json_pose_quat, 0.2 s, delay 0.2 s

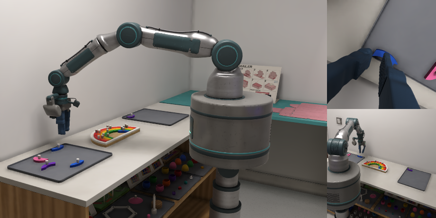R 757 -3 845, -1 0 -100, 9 100 0, 18. Base. Camera 113 1530 1332, 11 -97 -23, -99 -12 2
{"arm": {"position": [0.757, -0.003, 0.845], "rotation": [0.007, -0.046, -0.999, 0.001], "gripper": 0.018}, "base": [0.000, 0.000, 0.000]}

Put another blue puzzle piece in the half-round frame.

{"arm": {"position": [0.786, 0.026, 0.819], "rotation": [0.003, 0.023, -1.000, 0.000]}}
